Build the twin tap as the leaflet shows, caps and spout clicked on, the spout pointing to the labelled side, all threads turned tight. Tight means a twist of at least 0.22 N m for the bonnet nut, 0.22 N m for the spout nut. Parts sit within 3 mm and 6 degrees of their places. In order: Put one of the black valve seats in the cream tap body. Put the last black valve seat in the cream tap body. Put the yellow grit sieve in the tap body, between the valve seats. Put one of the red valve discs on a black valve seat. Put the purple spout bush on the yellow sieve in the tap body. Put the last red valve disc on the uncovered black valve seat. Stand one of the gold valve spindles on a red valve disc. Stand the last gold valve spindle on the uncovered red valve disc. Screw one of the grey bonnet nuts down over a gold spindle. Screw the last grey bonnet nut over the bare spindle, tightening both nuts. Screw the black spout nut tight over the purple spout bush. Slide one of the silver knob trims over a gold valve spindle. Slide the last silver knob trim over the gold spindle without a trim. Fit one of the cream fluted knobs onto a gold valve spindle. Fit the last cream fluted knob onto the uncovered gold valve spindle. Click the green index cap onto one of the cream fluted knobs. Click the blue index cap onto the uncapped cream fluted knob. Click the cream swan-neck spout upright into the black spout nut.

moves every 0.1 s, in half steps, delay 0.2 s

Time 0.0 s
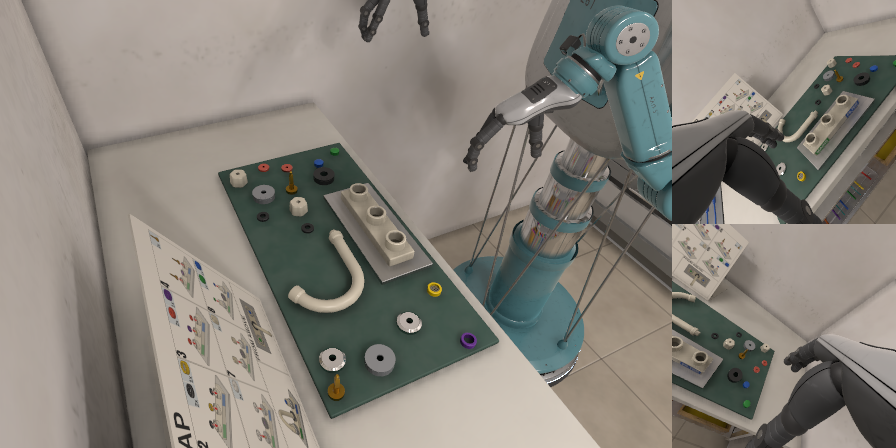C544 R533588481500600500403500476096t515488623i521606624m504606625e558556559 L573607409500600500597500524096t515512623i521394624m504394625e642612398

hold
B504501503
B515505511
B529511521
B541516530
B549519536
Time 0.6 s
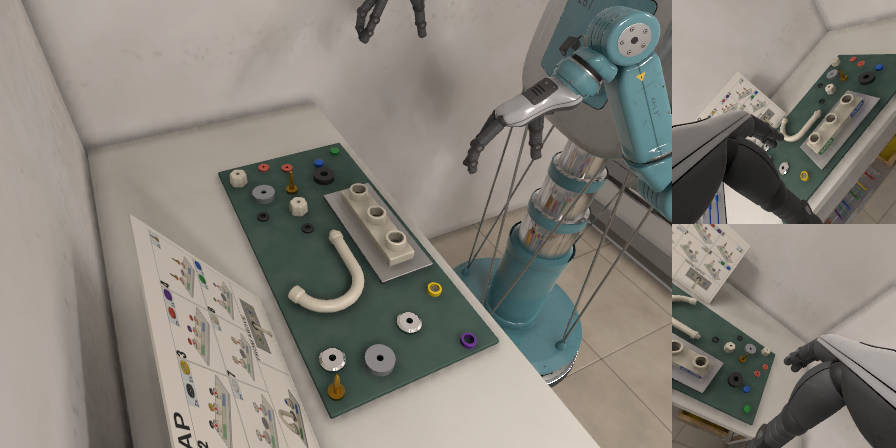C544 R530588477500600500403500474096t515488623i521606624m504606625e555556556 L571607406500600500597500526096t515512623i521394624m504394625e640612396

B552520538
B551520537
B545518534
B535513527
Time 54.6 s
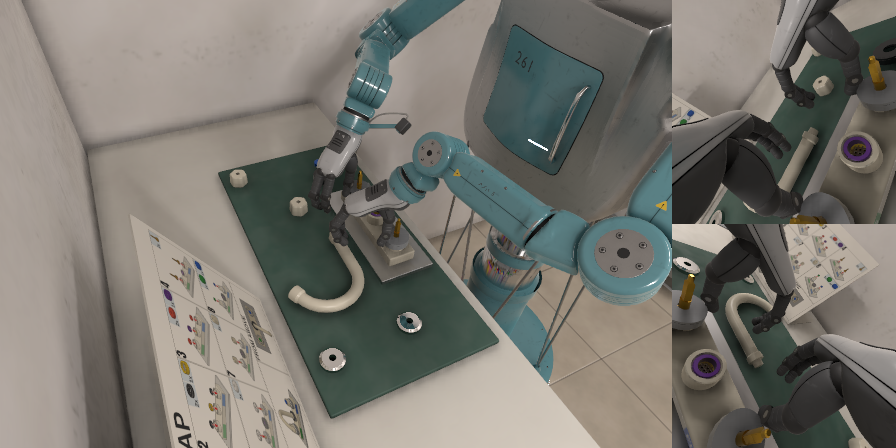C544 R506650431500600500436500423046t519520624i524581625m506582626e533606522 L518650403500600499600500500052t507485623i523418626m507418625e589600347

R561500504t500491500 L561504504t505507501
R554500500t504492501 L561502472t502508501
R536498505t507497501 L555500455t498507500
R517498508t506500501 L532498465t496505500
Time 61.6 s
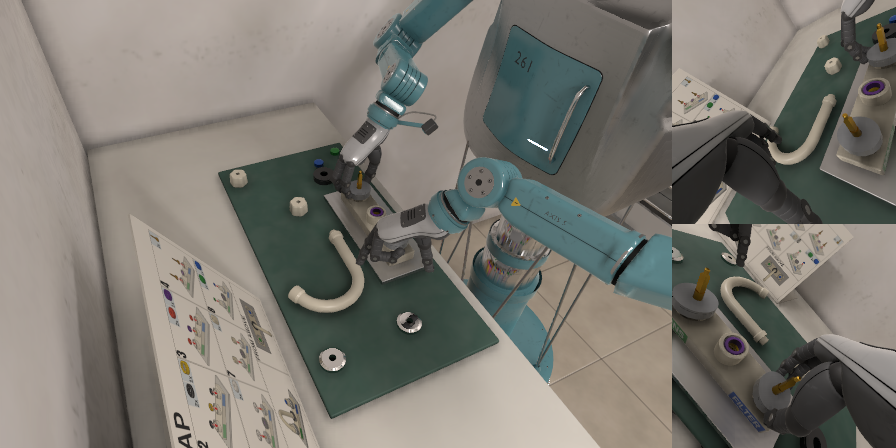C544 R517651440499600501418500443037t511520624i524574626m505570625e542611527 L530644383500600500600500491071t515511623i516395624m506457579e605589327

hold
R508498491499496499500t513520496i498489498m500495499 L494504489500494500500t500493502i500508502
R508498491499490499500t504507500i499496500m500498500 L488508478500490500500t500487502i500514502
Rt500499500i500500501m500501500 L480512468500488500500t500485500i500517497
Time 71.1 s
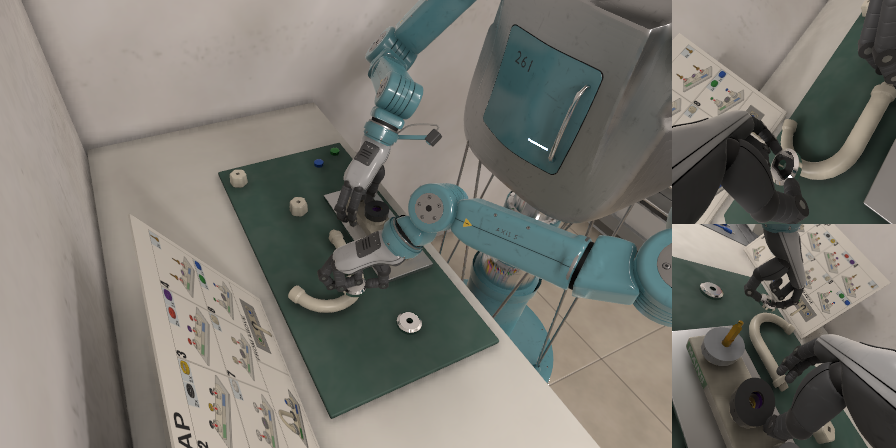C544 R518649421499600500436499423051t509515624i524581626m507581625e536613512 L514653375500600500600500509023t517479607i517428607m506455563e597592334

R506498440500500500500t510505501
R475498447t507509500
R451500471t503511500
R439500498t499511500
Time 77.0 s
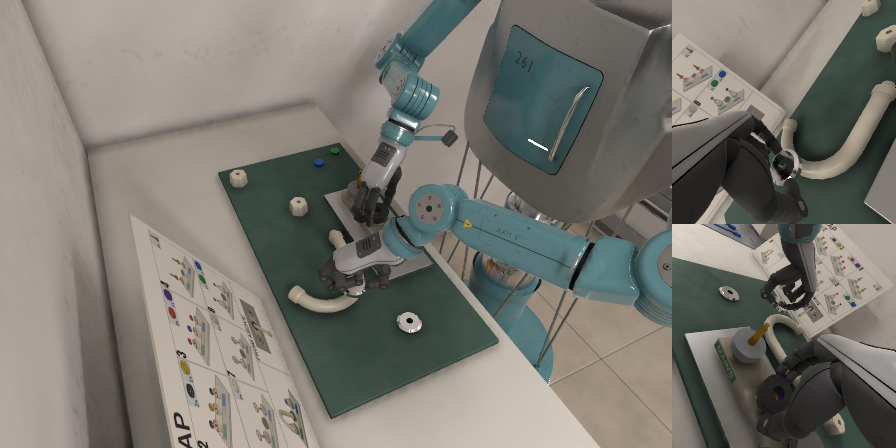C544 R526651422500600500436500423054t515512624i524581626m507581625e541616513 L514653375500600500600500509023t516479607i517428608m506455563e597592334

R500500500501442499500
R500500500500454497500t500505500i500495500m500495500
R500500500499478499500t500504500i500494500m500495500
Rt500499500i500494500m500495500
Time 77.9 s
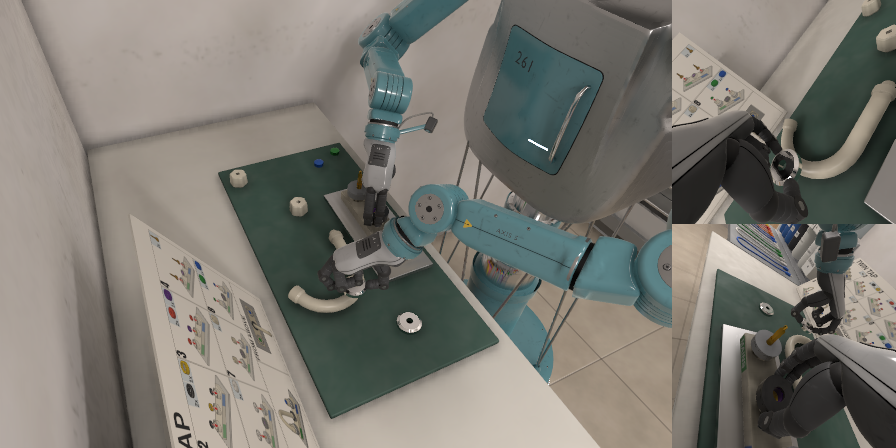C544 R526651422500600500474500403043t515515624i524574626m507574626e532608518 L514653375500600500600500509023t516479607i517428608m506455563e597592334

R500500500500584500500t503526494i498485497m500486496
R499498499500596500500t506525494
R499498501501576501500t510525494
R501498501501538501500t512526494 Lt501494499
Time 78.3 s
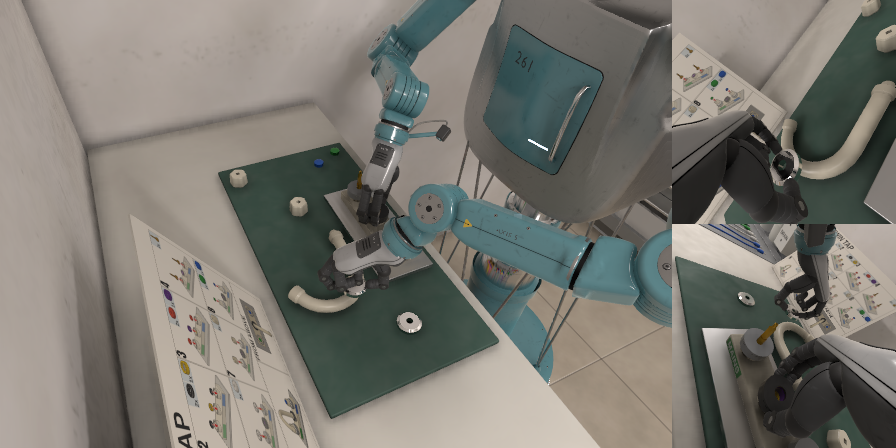C544 R526651422500600500443500418040t510518624i525573625m506574625e539615514 L514653375500600500600500509023t516479607i517428608m506455563e597592334

R497500503501512501500
Rt512526494
hold
R497500503501500501500t506513498i498494499m499492498
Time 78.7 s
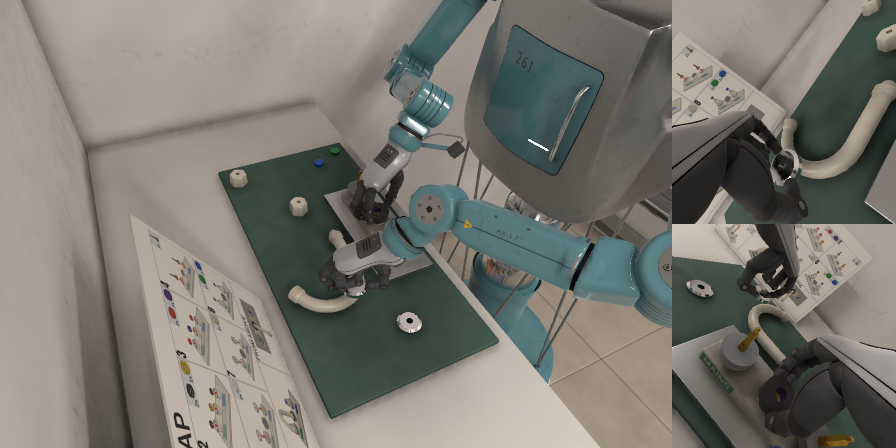C544 R526651422500600500419500442039t509519624i525572625m507574625e546620508 L514653375500600500600500509023t516479607i517428607m506455563e597592334

R497500503500494500500t499500500i500499500m500499500
R497500503500492500500t499499500i500501500m500501500
Rt499499500i500502500m500502500
Rt500499500i500502500m500502500
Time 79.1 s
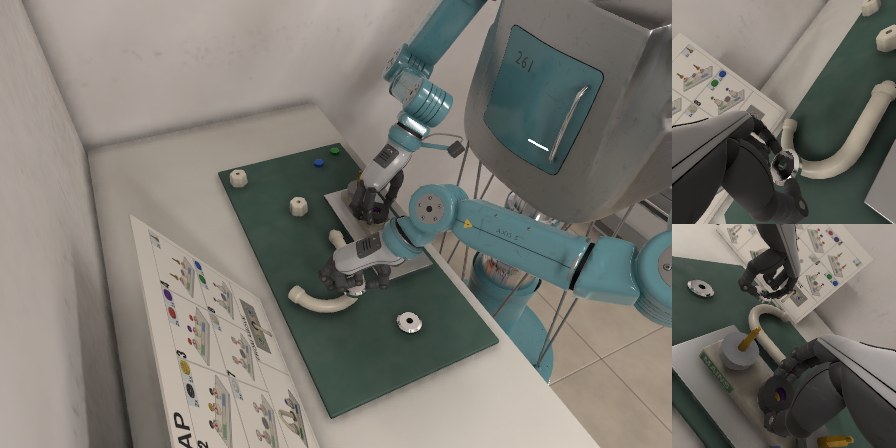C544 R526651422500600500420500440041t510518624i525573625m507574626e546620508 L514653375500600500600500509023t516479607i517428607m506455563e597592334

Rt500498500i500502500m500503500
R500488500t502494500i499507500m500505500
R500466500t504496501
R489444506500500500500t505497501m499503500e476486494
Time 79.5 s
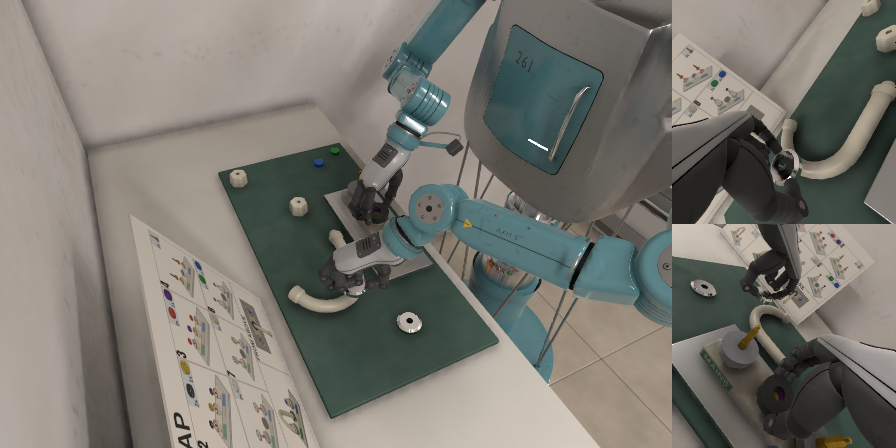C544 R526651422500600500421500439045t509516624i526575626m507577626e545620509 L514653375500600500600500509023t516479607i517428607m506455563e597592334

R471430520500502500500i499501500e465478500
R449434535t502501500
R433452547501502499500
R420472554500504500500
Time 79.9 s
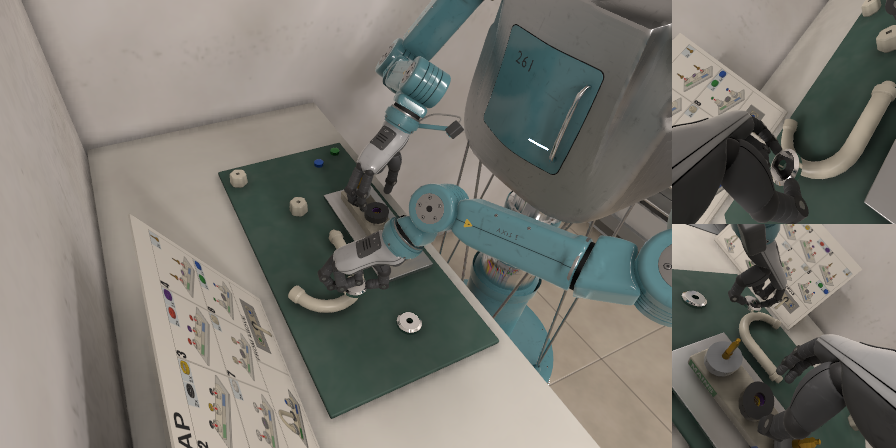C544 R523640424500600500420500439055t514511625i524582626m507581626e541617508 L514653375500600500600500509023t516479607i517428607m506455563e597592334

R416488556t501500500
R415502558500502500500
R415514558500504500500
R418524557
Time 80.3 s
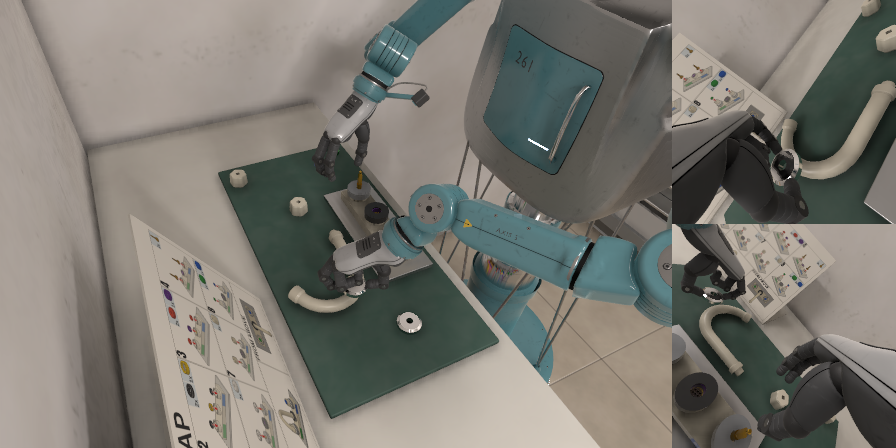C544 R507633435500600500419500441054t514512625i524581626m506581626e535610518 L514653375500600500600500509023t516479607i517428607m506455563e597592334

R419532556501502501500
R422542553501504501500
R427552550
R441560541
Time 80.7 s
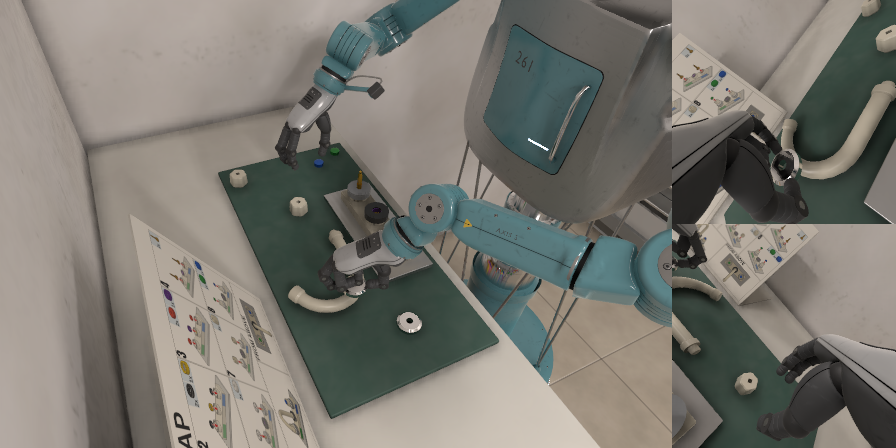C544 R489638447500600500418500442054t515512625i524581626m506581626e534605528 L514653375500600500600500509023t516479607i517428607m506455563e597592334

R460562529499502501500
R478550515
R492524506500502500500
hold
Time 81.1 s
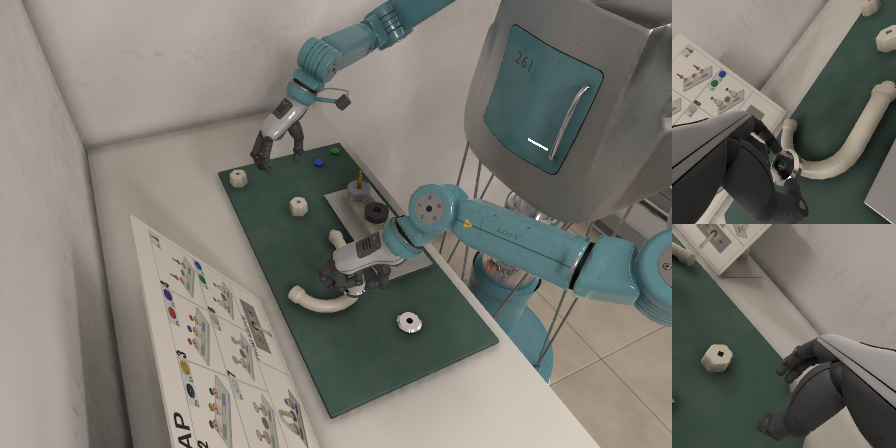C544 R476650456500600500417500444054t515512625i524581626m506581626e535604531 L514653375500600500600500509023t516479607i517428607m506455563e597592334

hold
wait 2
R501500499
hold
hold
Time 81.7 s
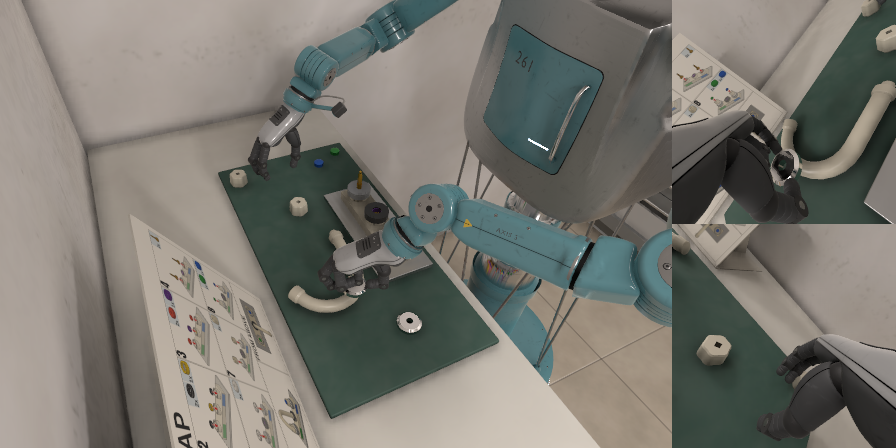C544 R475653457500600500417500445054t515512625i524581626m506581626e536605531 L514653375500600500600500509023t516479607i517428607m506455563e597592334

hold
Rt500499500i500501500m500499499
Rt500494501i498508501m499489495
Rt500486501i495516501m499473481
Rt500479499i494521499m499466463
Rt500481498i493516497m500474459
Rm501488471
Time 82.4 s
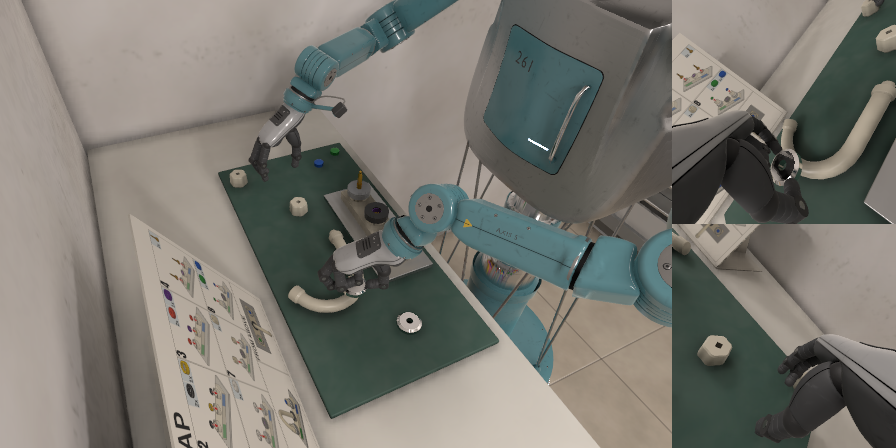C544 R475653456500600500417500445058t515506626i522589627m506569620e536605531 L514653375500600500600500509023t516479607i517428607m506455563e597592334

Rm501497484
Rm501500493
Rm500500496
hold
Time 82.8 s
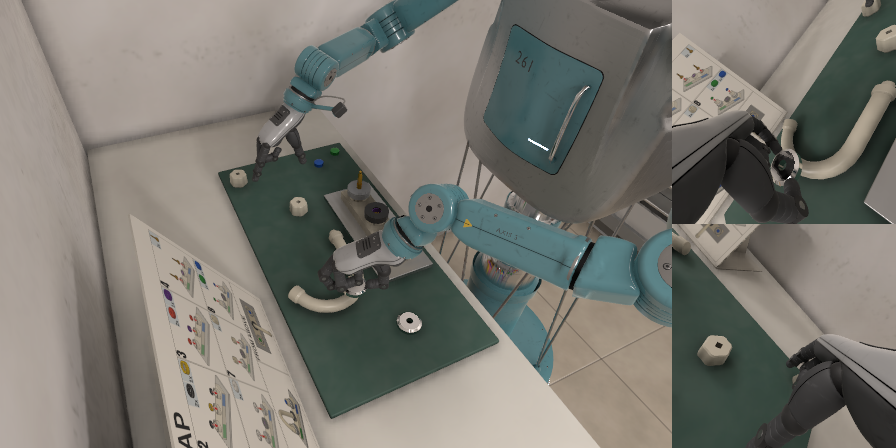C544 R475653456500600500417500445070t515489623i516605624m506544580e536605531 L514653375500600500600500509023t516479607i517428607m506455563e597592334

R499498499t500507502i500492502 L500498506
R494498500t500513502i500486502 L501490525
R489498500t500515500i500484497 L504482552
R483496501t500512498i500488494 L505474575
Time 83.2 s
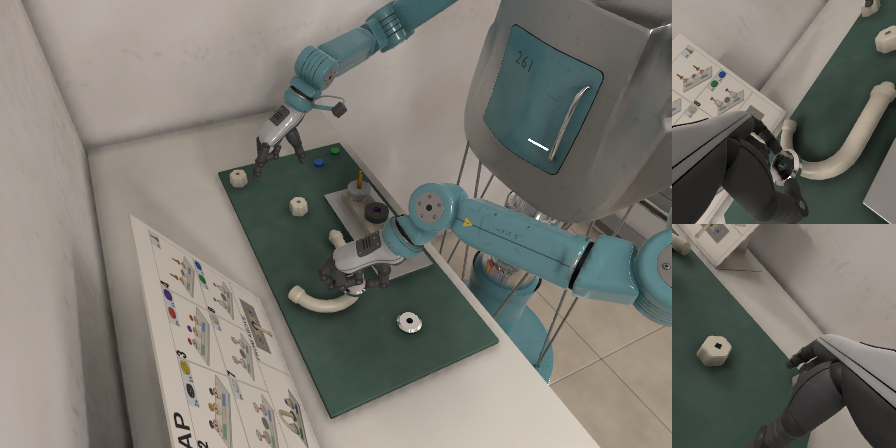C544 R475653456500600500417500445067t515491624i515601625m506544574e536605531 L514652376500600500600500509023t516479607i517428607m506455563e597592334

R480496501t500509493i500490487 L505470589e463506534
R477496501t500510487i501489485 L507470593e458506540
R475496501500502500500t501510485i501491489 L507470593e458508546
R473496500t501509488i500497494 L506472595e457510553
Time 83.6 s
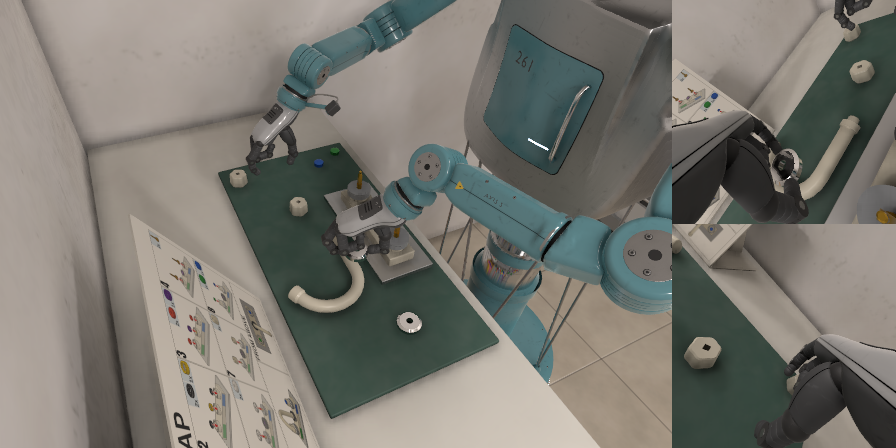C544 R471652457500600500417500445041t515507621i515583616m506544574e534604529 L515647392500600500600500509023t516479607i517428607m506455563e591594340

R470498500i500498498 L507472596e457508559
R469498501t499500500i500498499 L507474596e459506563
R469498501501502501500t500501499i500499500 L507476596e462504568
R469500501 L507482596e464504572
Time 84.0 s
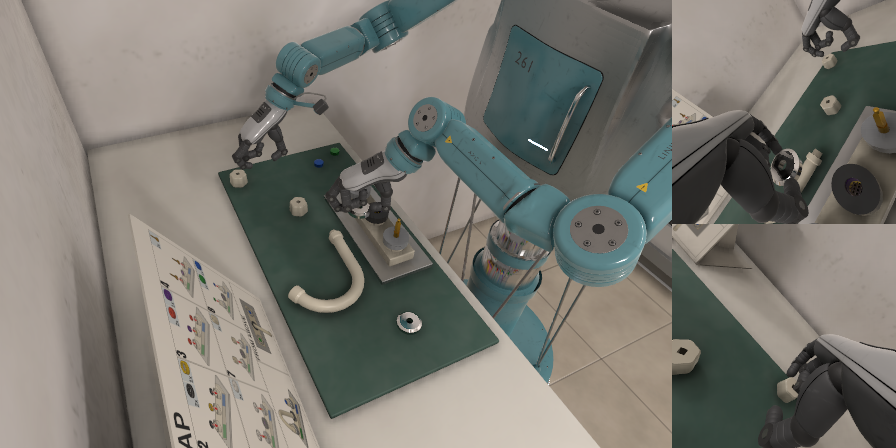C544 R465651456500600500416500445027t516517607i516576607m506544574e532603527 L516641412500600500600500509023t516479607i517428607m506455563e582596351

R469502501 L507488593e468504574
R469504501 L505502580501502501500e479506565
R470506500 L504514561
R473510500499502501500 L503512532
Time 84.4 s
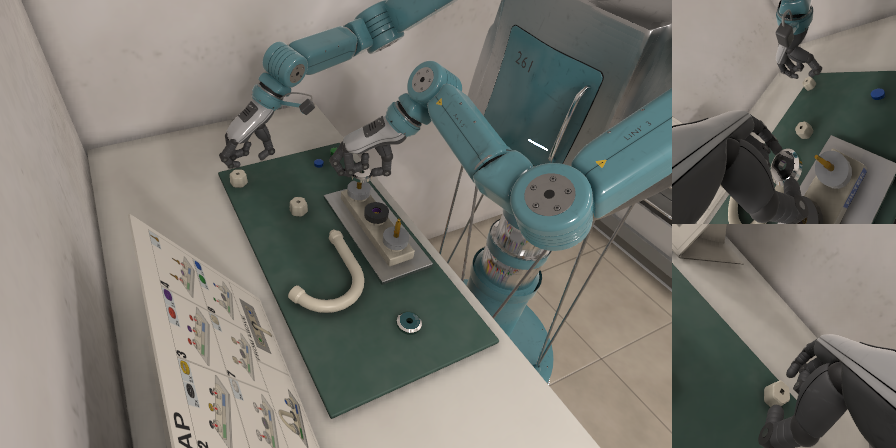C544 R459651457500600500416500446026t516518607i516575608m506544574e529603523 L518637433500600500600500509023t516479607i517428607m506455563e574597366

R479512500
R483514501
R489516500
R494516500 L500500500
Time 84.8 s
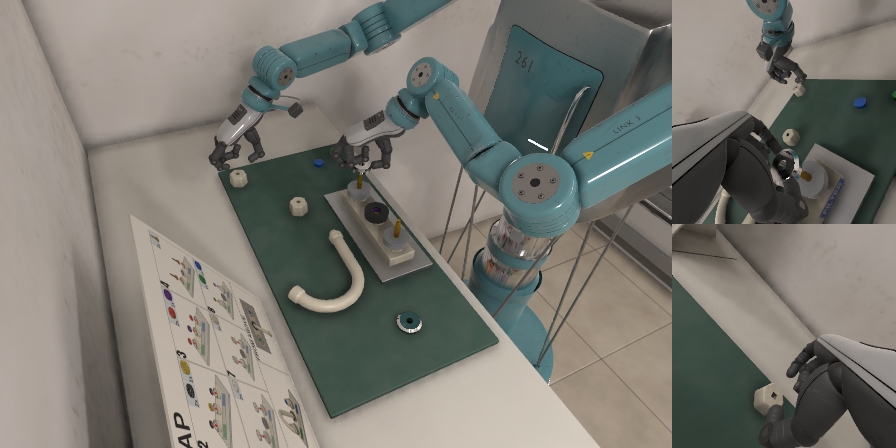C544 R453654457500600500415500447026t516518606i516575608m506544574e527602520 L518639439499600500600501508023t516479607i517428607m506455563e573598373

R497514500
R499510501
hold
R500500500
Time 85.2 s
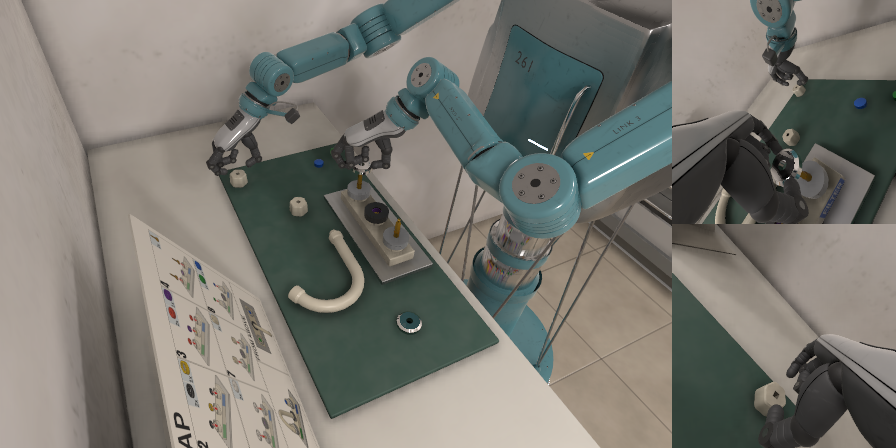C544 R452657457500600500415500447026t516518606i516575608m506544574e527603518 L518639439499600500600501508023t516479607i517428607m506455563e573598373

hold
L500502500
L499508501
L499516501500498497500
L499524501
L500528500
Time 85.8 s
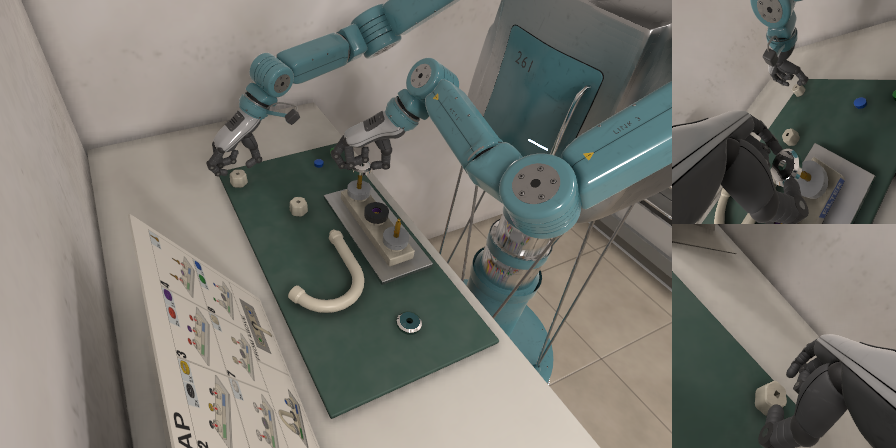C544 R452657457499600500415500447026t516518606i516575608m506544574e527603518 L518640439499600500600501508023t516479607i517428607m506455563e573598373

L500530500
L500532500
L500528500
L500522500
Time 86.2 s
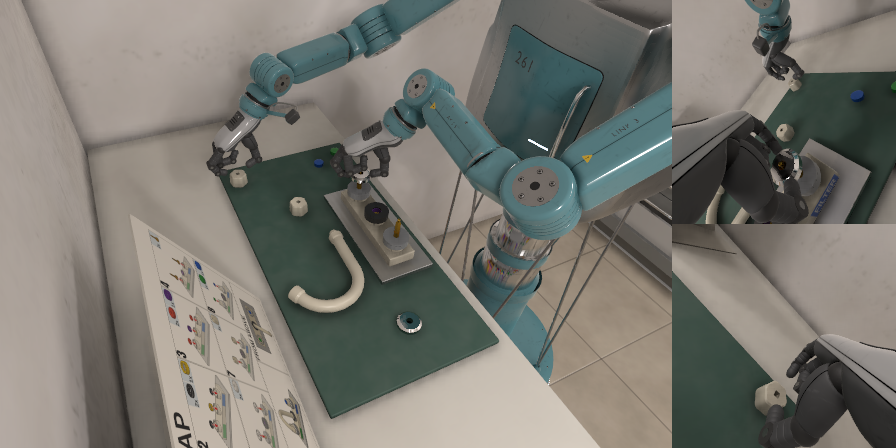C544 R452657457499600500415500447026t516518606i516575608m506544574e527603518 L518646439500600500600499509023t516479607i517428607m506455563e574600374

L500516500
L500512500
hold
hold
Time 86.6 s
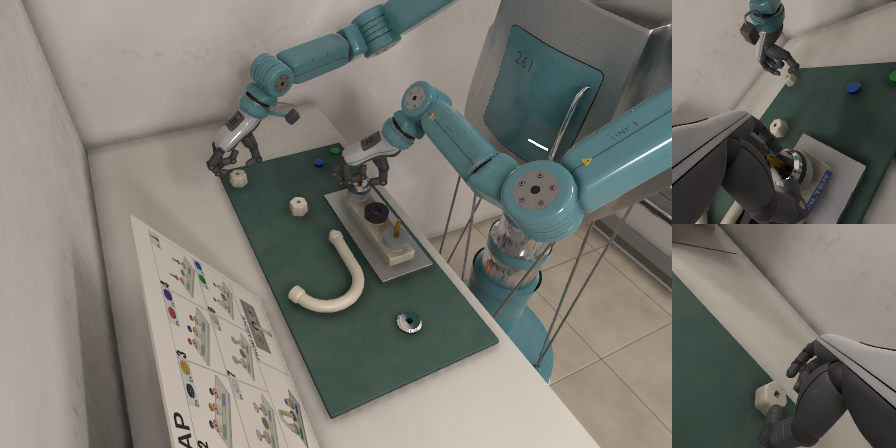C544 R452657457499600500415500447026t516518606i516575608m506544574e527603518 L518651439500600500600500509023t517479607i517428607m506455563e576602375

L500500500
hold
Lt501496499i500505499
L500498500t500498500i500502500
Lt500501500i500499500
Lt499502500
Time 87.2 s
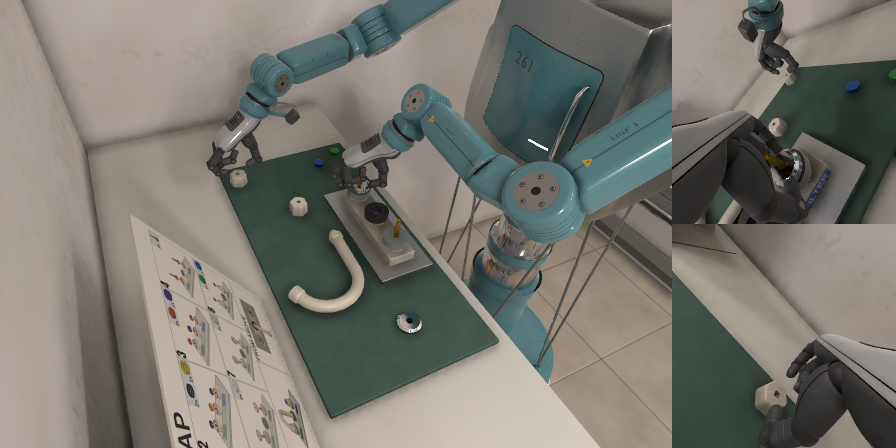C544 R452657457499600500415500447026t516518606i516575608m506544574e527603518 L518652439500600500600500509023t517479607i517428608m506455563e576602375

Lt499502500i500498500
Lt499503500i500498500
L500496500t500502500i500498500
L500482497t500503500i500496500m500500502
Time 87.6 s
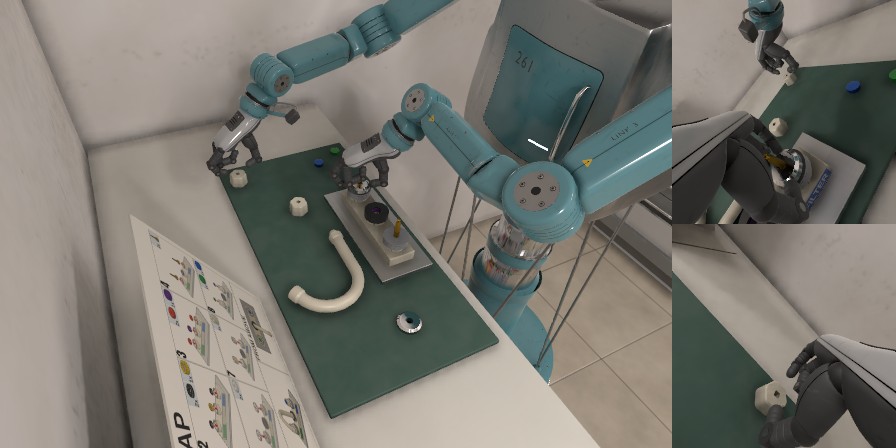C544 R452657457499600500415500447026t516518606i516575608m506544574e527603518 L518651439500600500600500509025t516481607i517427608m506455563e576602375

L502466489500498500500i499496500m500501508e492486485
L511454461500494500500m500501509e498484463
L518452435500490500500m500501508e507486442
L525462414500488500500m500500505e519490428
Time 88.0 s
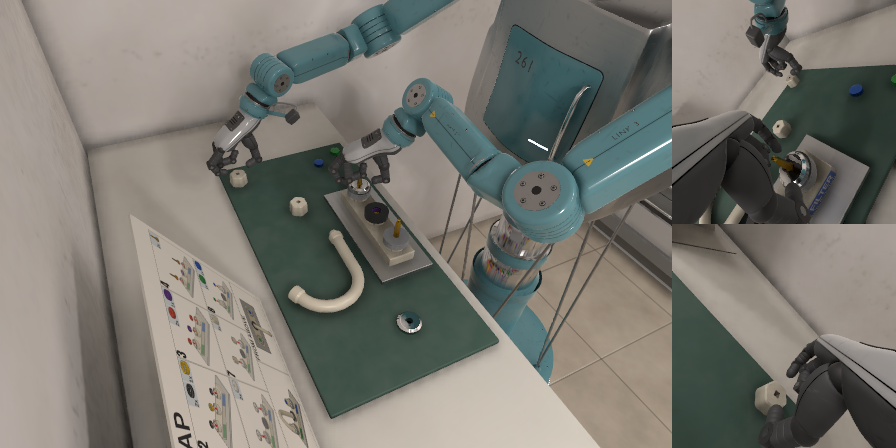C544 R452657457499600500415500447026t516518606i516575608m506544574e527603518 L518648438500600501600500510030t516484607i516423608m506455565e575601373

L526474404499488499500e531492422
L527486400499488499500e542494422
L528496398499488499500e549494423
L528502398500488500500e555492423
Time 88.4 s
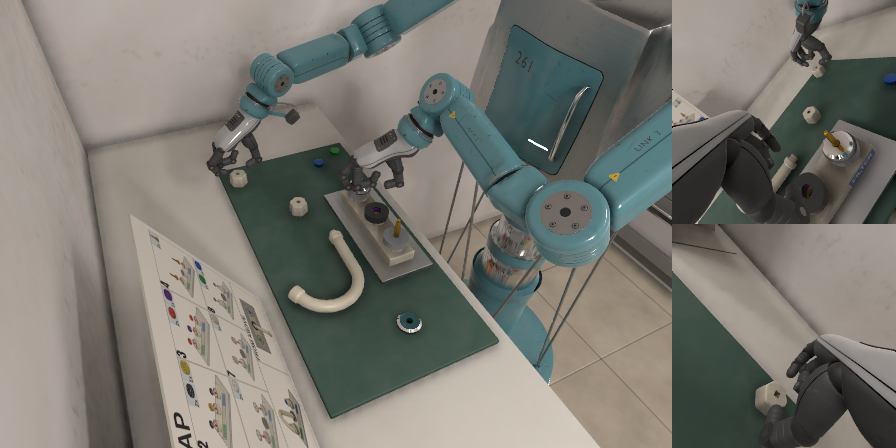C544 R452657457500600500415500447026t516518606i516575608m506544574e527603518 L523639421500600501598500518031t516485607i516421608m506456574e579599359

L528508398500488500500e559490427
L527514400499488499500e564488433
L527520400499488499500e568488440
L527530403500488500500e570488447
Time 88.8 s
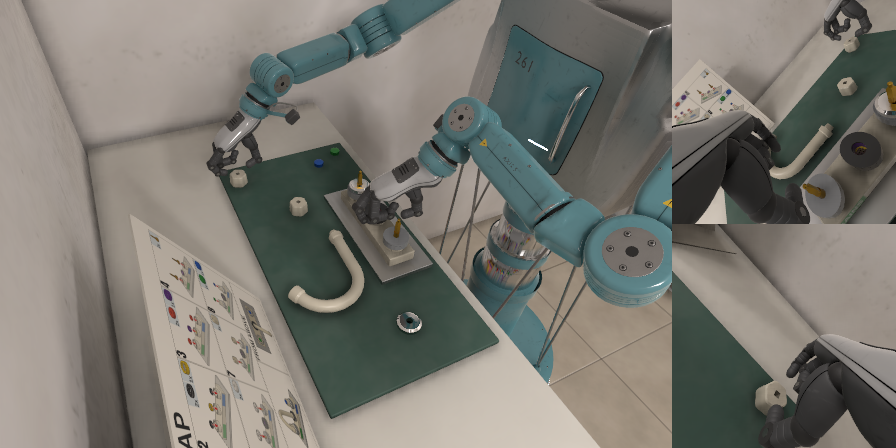C544 R452657457500600500415500447026t516518606i516575608m506544574e527603518 L528639402500600501597500525031t516485607i516421608m506456574e591597342

L526542407500488500500e570490456
L523554415499488501500e564494469
L522564425499488501500
L515570448500490500500
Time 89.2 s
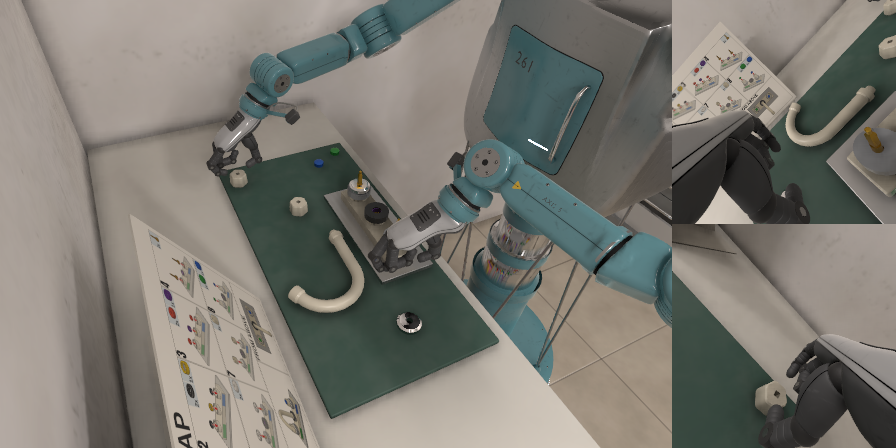C544 R452657457499600500415499447026t516518606i516575608m506544574e527603518 L534645378500600500594500535031t516485607i516421608m506456574e606594331

L509566470499492499500
L502542489499494499500
hold
L500500500
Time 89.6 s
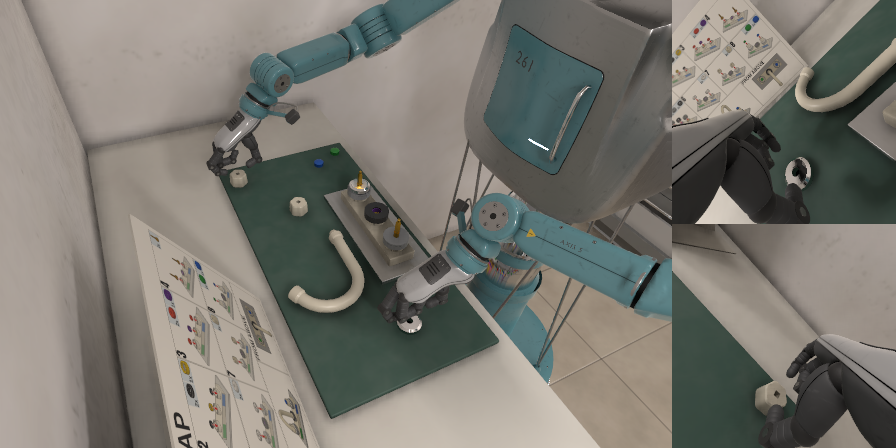C544 R452657457499600500415500447026t516518606i516575608m506544574e527603518 L538659366500600500591500542031t516485607i516421608m506456574e615596329

hold
R500502500 L500502500
R500512500501502499500 L497510500501500501500
R501524501501504499500 L496520502
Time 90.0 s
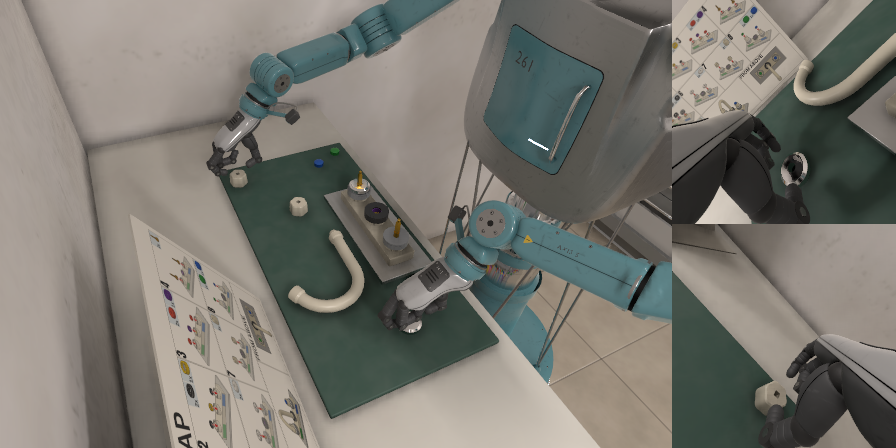C544 R452657457499600500415500447026t516518606i516575608m506544574e527603518 L538661366500600499590500543031t516485607i516421608m506456574e615597329

R500526500 L497522500
R500520500t500503500i500497500 L499518501t500498499i500503500
R499512501t501505500i501495500 L500512500t501495499i501505500
R500506500 L500506500
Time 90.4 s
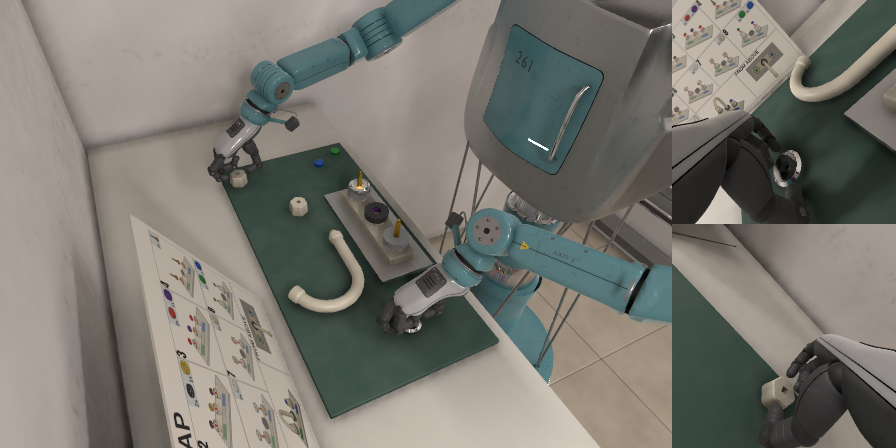C544 R452661457500600500414500448026t516518606i516575608m506544574e527604516 L537665366500600500590500543031t516485607i516421608m506456574e615598330

R500502500i501495500 Lt501495500i501505500
Ri500495500 Li500505500
Rt500501500i500495500 Lt500497500i500505500
Rt499498499i500499499 Lt499501500i500501500
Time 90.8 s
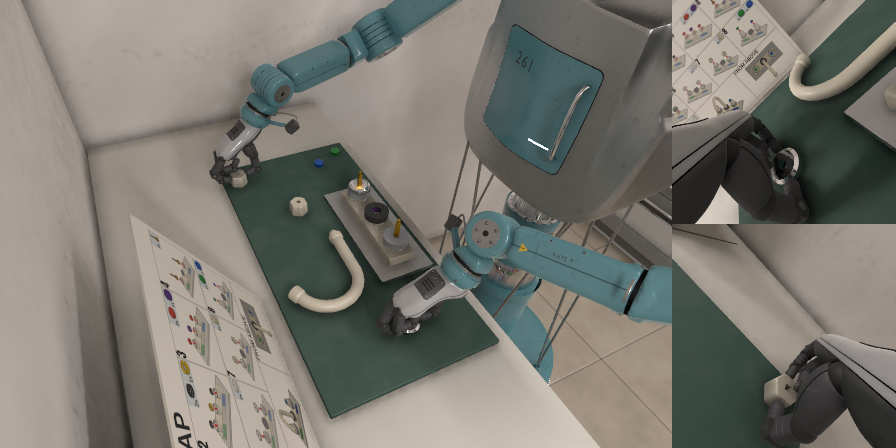C544 R452663457500600500414500448019t517523607i517570608m506544574e527604516 L537666366499600500590501543024t517480606i517425608m506456574e615599331

Rt499501499i500498498m500500497 Lt499499499i500503499m500500499
Rt500504499i501497498 L503502503t500497499i501505498m500500497
R503492500500494500500m500500497 L502494504500502500500t501496499
R508482497500486500500t501506499i501494499m500500497 L500482508t501494499i501506499m500500497
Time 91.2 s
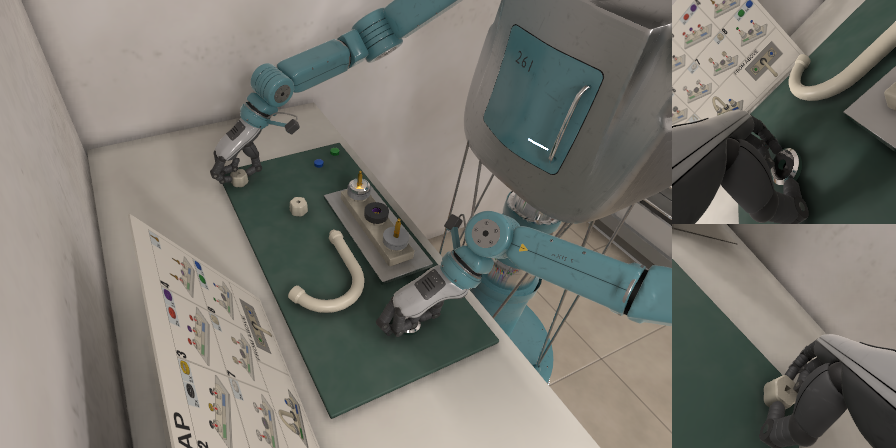C544 R452663457500600500414500448019t517522606i517568607m506544573e527604516 L537666366499600500590501543023t516480606i516427607m506456574e615599331

R515478495500476500500m500500497 L497466521500504500500m500500497e486488495
R522480493500468500500i501493498m500500497 L497456538500506500500m500500497
R525482493499464499500m500500497 L493444558500508500500m500500497
R528484493499462499500 L493438572500510500500m500500497
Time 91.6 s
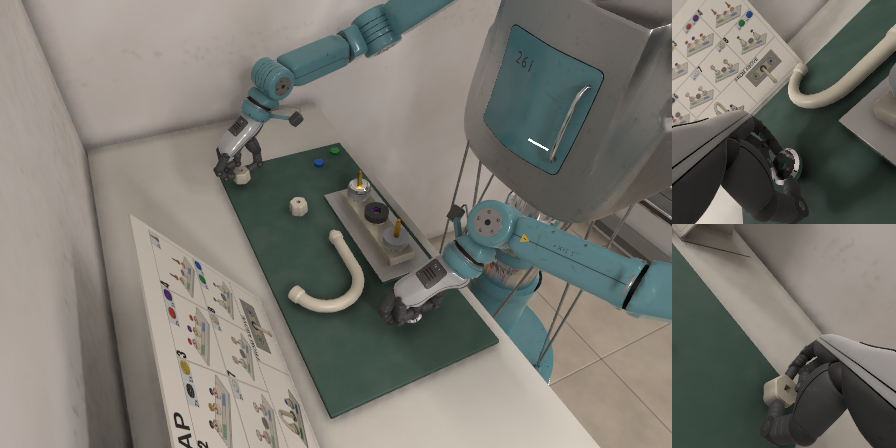C544 R454660457500600501420500440017t517523607i517568608m506544570e527603518 L537662368499600500591501541022t516479606i517428607m506456570e614598330

R528484493500462500500m500500497 L492436580500510500500
R528486490500462500500 L492438582500510500500m500500497e442502531
R528484490499462499500m501500497 L491442587499510499500e434500537
R528484493499462499500 L491450587499510499500
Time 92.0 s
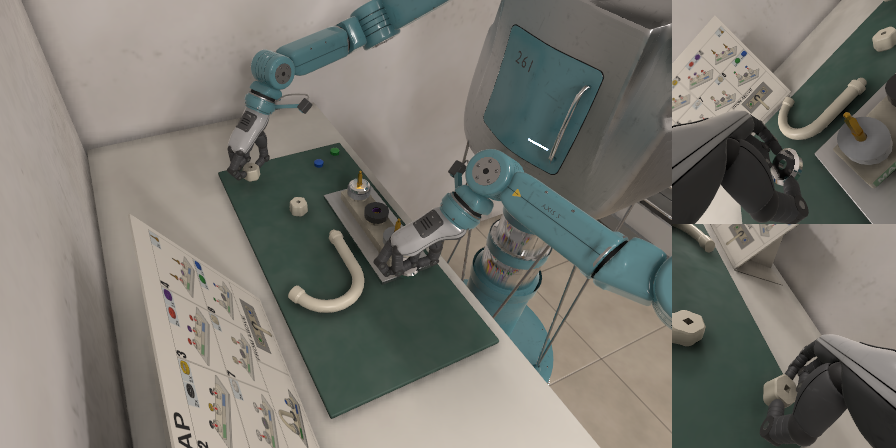C544 R460656455500600500442500419017t518523607i517568608m506544566e526600522 L536648385499600500594501534022t517479607i517428607m506456566e606599334

R528486493500464500500 L495472577501510499500m500499498
R528488493501464499500m500501499 L496494561501508499500
R528486490501462499500 L497504536
R527486492500462500500 L498502511500502500500
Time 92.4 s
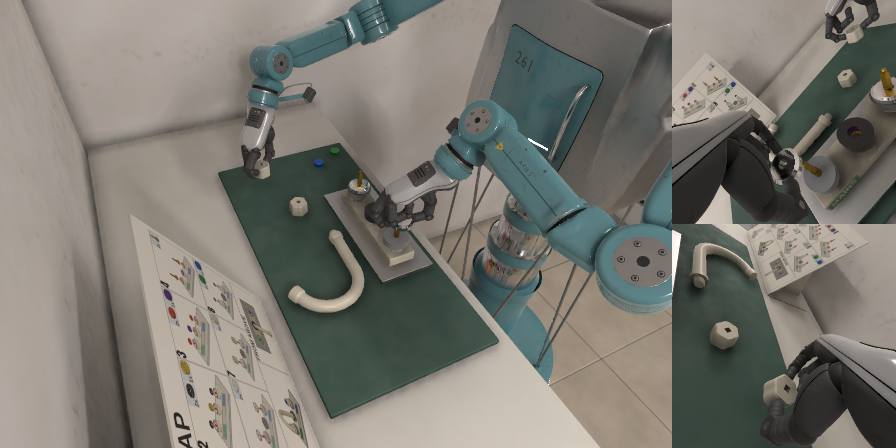C544 R466653453500600500466500406017t518523607i517568608m507544564e525598524 L534640402500600500596500527022t517479607i517428607m506455564e593599343

R529486492499462499500
R529486492500462497500
R529486492500462500500
R528486493500464500500
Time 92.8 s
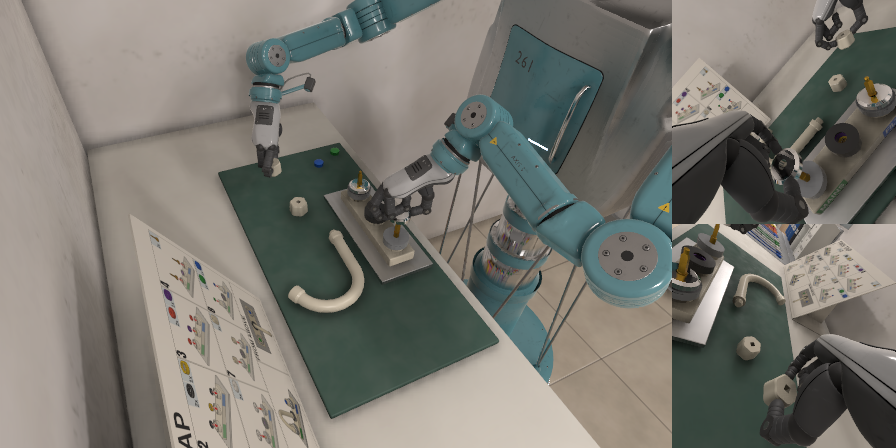C544 R473650451500600500494500400018t518523607i517568608m507545563e524597523 L534640405500600500597500526023t517479607i517428607m506455563e591601346

R529488492501464499500
R529488492501462499500e487488488
R528486490500462500500
R528486493500464500500
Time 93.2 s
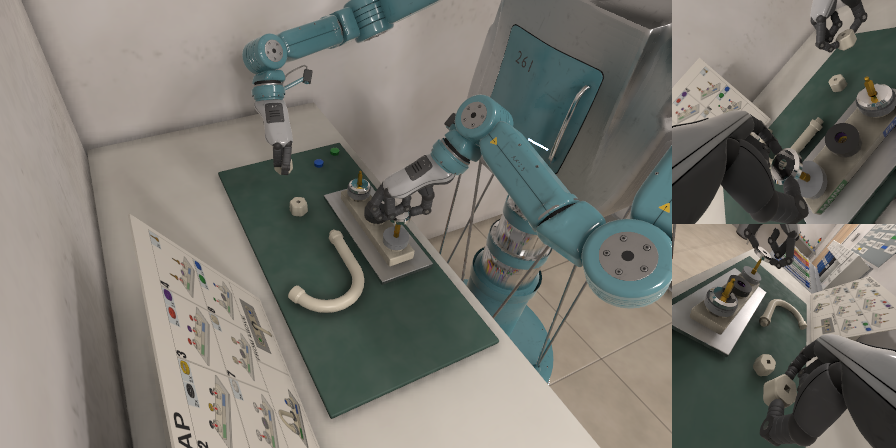C544 R478647450500600500518500402018t518523607i517568608m507545563e522596521 L534640405500600500597500526023t517479607i517428607m506455563e591601346

R529488492499464499500
R529488492499462499500
R529488492501462499500
R529488492501462499500
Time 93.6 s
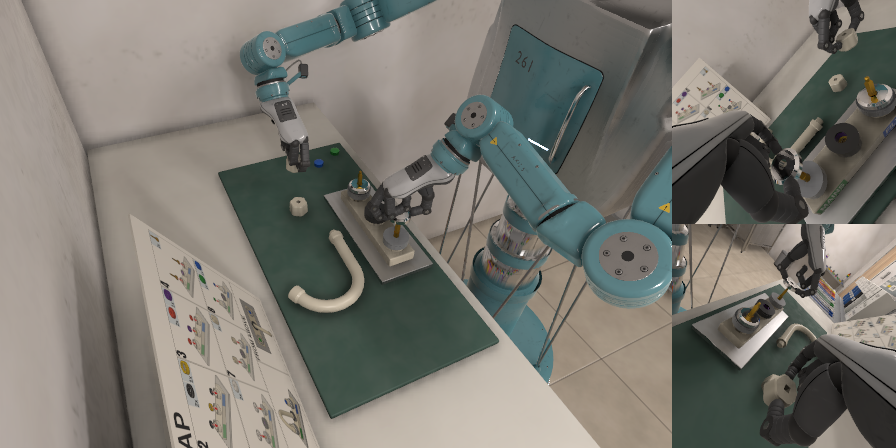C544 R485644448500600500548500412018t518523607i517568608m507545563e520594518 L534640405500600500597500526023t517479607i517428607m506455563e591601346

R528488490500462500500
R529488492500464500500
R529488492500464500500
R529488492500462500500
